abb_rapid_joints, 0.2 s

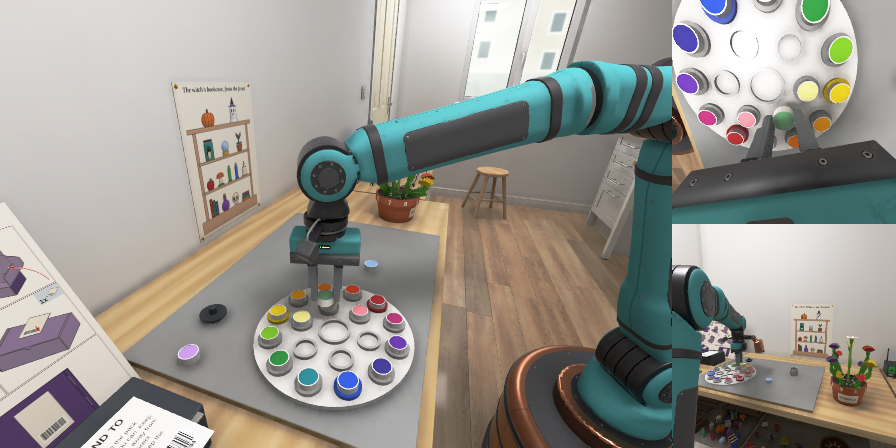R joints -37 15 90 0 75 98, 656 440 74, 0 -1 -100, 88 48 0, 28. Camera 414 820 417, 46 -78 -42, -86 -52 2
MoveAbsJ [-36.6,14.9,90.4,-0.5,74.7,98.4], vmax, fine, tool0;
g_MoveTo 27.9;

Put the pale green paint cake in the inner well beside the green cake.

MoveAbsJ [-40.3,17.3,87.2,-0.2,75.1,104.4], vmax, fine, tool0;
g_MoveTo 0.0;
